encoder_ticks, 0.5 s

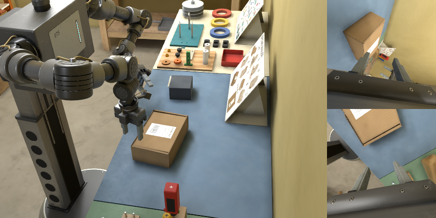R joints 104 26 -114 118 -69 4 -75, 456 -186 213, 0 0 -100, 97 -26 0, 60. L joints 38 57 -116 134 53 -18 -51, 380 168 159, 73 -63 -26, 34 1 94, 60. Torso joints 819. Base. Camera 939 -1105 1103, -29 74 -61, 95 32 -6
3236,2349,755,3392,1262,2088,1190,60,2476,2701,734,3576,2656,1844,1464,60,819,0,0,2048

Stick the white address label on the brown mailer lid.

3246,2350,744,3394,1272,2093,1190,60,2476,2700,735,3581,2656,1839,1461,60,817,0,0,2048
